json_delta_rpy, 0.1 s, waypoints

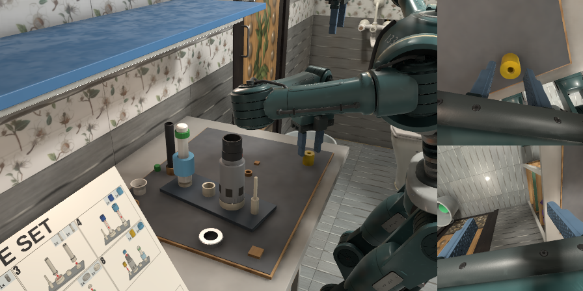R 309 -298 1191, 0 0 -100, 0 100 0, 110. L 285 21 905, 0 0 -100, -62 -78 0, 45. Base. Camera 67 1016 1427, 40 -79 -46, -89 -45 -1

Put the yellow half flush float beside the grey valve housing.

{"right": {"position": {"x": -0.2, "y": 0.9, "z": -0.5}}, "left": {"position": {"x": 0.7, "y": -0.5, "z": -7.2}, "rotation": {"roll": -0.1, "pitch": 0.0, "yaw": 0.0}}, "base": {"forward": 0.2, "left": -0.1, "turn_left": 0.0}}
